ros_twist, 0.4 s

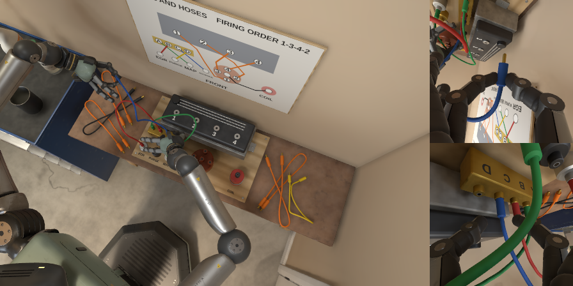R 604 169 119, 33 59 -74, -84 54 6, 32, tips 0 -28 146, 23 105 127, 0 22 146, -23 102 129. L 629 417 274, 41 -67 -62, 81 57 -8, 5, tips 0 13 144, 23 -78 145, 0 -10 146, -23 -78 145. Base. Camera 404 -226 1309, 23 18 -96, 61 -79 0

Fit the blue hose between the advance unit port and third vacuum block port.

right_twist: {linear: {x: -0.044, y: -0.139, z: 0.187}, angular: {x: -0.01, y: -0.06, z: 0.06}}
right_gripper: {position: 0.026}
right_thumb: {thumb_x: 0.000, thumb_y: 0.015, thumb_z: -0.002}
right_index: {index_x: 0.000, index_y: -0.007, index_z: 0.007}
right_middle: {middle_x: 0.000, middle_y: 0.000, middle_z: 0.000}
right_ring: {ring_x: 0.000, ring_y: 0.000, ring_z: 0.000}
left_twist: {linear: {x: -0.001, y: 0.000, z: 0.001}, angular: {x: 0.00, y: 0.00, z: 0.00}}
left_gripper: {position: 0.000}
left_thumb: {thumb_x: 0.000, thumb_y: 0.000, thumb_z: 0.000}
left_index: {index_x: 0.000, index_y: 0.000, index_z: 0.000}
left_middle: {middle_x: 0.000, middle_y: 0.000, middle_z: 0.000}
left_ring: {ring_x: 0.000, ring_y: 0.000, ring_z: 0.000}
cmd_vel: {linear: {x: 0.000, y: 0.000}, angular: {z: 0.000}}
